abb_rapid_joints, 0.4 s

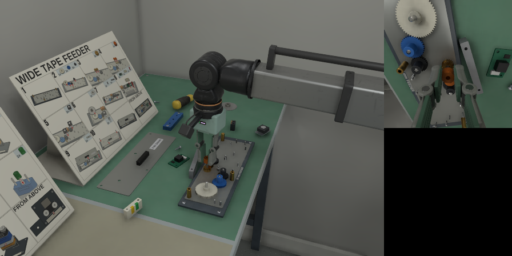R joints 2 92 141 152 0 -92 -82, 802 -30 54, 0 0 -100, 98 -17 0, 16. Torso joints 580. Base. Camera 578 673 561, 30 -81 -50, -94 -35 0
MoveAbsJ [2.2,92.4,141.4,152.3,-0.2,-92.4,-82.2], vmax, fine, tool0;
g_MoveTo 16.4;
Set_torso [580.4];
Set_base [0.0,0.0,0.0];

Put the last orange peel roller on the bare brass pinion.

MoveAbsJ [2.3,91.6,141.0,151.9,-0.2,-91.6,-82.2], vmax, fine, tool0;
g_MoveTo 9.9;
